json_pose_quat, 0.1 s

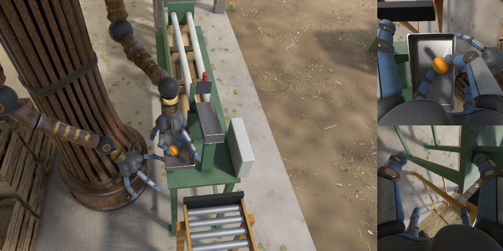R 541 -77 -17, 59 28 -75, 80 -34 50, 195, tips 0 -110 179, 109 0 179, 0 109 179, -109 0 179. L 605 24 184, 29 -27 -92, -5 -96 26, 41, tips 0 30 178, 129 0 170, 0 -30 178, -129 0 170. Camera 1063 -503 1221, -36 50 -78, 79 62 3
{"right": {"position": [0.541, -0.077, -0.017], "rotation": [0.074, 0.742, 0.571, 0.343], "gripper": 0.195, "thumb": [0.000, -0.110, 0.179], "index": [0.109, 0.000, 0.179], "middle": [0.000, 0.109, 0.179], "ring": [-0.109, 0.000, 0.179]}, "left": {"position": [0.605, 0.024, 0.184], "rotation": [0.135, 0.980, -0.006, 0.148], "gripper": 0.041, "thumb": [0.000, 0.030, 0.178], "index": [0.129, 0.000, 0.170], "middle": [0.000, -0.030, 0.178], "ring": [-0.129, 0.000, 0.170]}}

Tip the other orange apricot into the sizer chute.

{"right": {"position": [0.543, -0.073, -0.016]}, "left": {"position": [0.607, 0.027, 0.187], "gripper": 0.026, "thumb": [0.000, 0.024, 0.175], "index": [0.121, 0.000, 0.175], "middle": [0.000, -0.021, 0.175], "ring": [-0.121, 0.000, 0.175]}}
